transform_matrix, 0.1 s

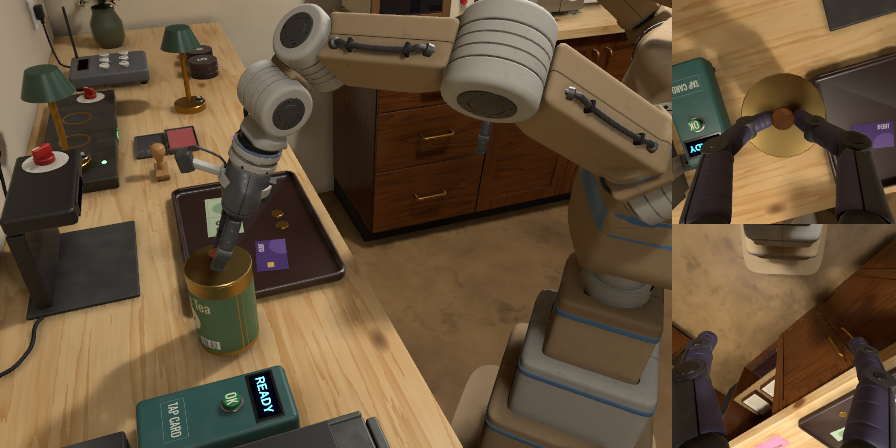R 283 15 172, 0 0 -100, 0 100 0, 126, tips 0 -74 146, 0 74 147. L 529 513 156, 32 19 -93, 52 -86 0, 16, tips 0 16 146, 0 -17 146. Camera 131 963 622, 36 -73 -58, -90 -44 0
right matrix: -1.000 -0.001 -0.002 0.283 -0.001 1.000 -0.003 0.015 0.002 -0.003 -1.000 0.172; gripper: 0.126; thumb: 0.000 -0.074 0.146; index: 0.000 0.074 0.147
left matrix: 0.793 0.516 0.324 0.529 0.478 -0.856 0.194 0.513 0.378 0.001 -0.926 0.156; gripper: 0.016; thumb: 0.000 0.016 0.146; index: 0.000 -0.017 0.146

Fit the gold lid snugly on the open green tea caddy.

right matrix: -1.000 -0.001 -0.003 0.284 -0.001 1.000 -0.004 0.014 0.003 -0.004 -1.000 0.172
left matrix: 0.792 0.516 0.325 0.528 0.478 -0.856 0.194 0.514 0.378 0.002 -0.926 0.152; gripper: 0.001; thumb: 0.000 0.008 0.143; index: 0.000 -0.006 0.142
